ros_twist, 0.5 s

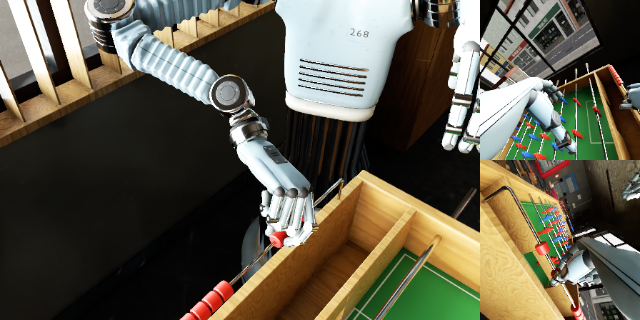R 524 -7 948, 46 -12 -88, 41 91 9, 0, tips 18 69 128, 17 105 127, 7 67 77, -9 62 61, -21 61 54. L 464 191 1212, 0 0 -100, -100 0 0, 108, tips 16 -23 126, 25 -155 127, 7 -155 127, -11 -156 122, -28 -156 103. Camera 987 72 1553, -69 -23 -68, -31 95 0

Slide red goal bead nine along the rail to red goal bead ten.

right_twist: {linear: {x: -0.080, y: 0.036, z: 0.000}, angular: {x: 0.00, y: 0.01, z: 0.00}}
right_gripper: {position: 0.000}
right_thumb: {thumb_x: -0.001, thumb_y: -0.015, thumb_z: 0.002}
right_index: {index_x: -0.004, index_y: 0.020, index_z: 0.006}
right_middle: {middle_x: 0.000, middle_y: 0.003, middle_z: -0.009}
right_ring: {ring_x: 0.001, ring_y: 0.006, ring_z: 0.000}
right_little: {little_x: 0.000, little_y: 0.000, little_z: 0.004}
left_twist: {linear: {x: 0.000, y: 0.001, z: 0.000}, angular: {x: 0.00, y: 0.00, z: 0.00}}
left_gripper: {position: 0.108}
left_thumb: {thumb_x: 0.000, thumb_y: 0.000, thumb_z: 0.000}
left_index: {index_x: 0.000, index_y: 0.000, index_z: 0.000}
left_middle: {middle_x: 0.000, middle_y: 0.000, middle_z: 0.000}
left_ring: {ring_x: 0.000, ring_y: 0.000, ring_z: 0.000}
left_little: {little_x: 0.000, little_y: 0.000, little_z: 0.000}
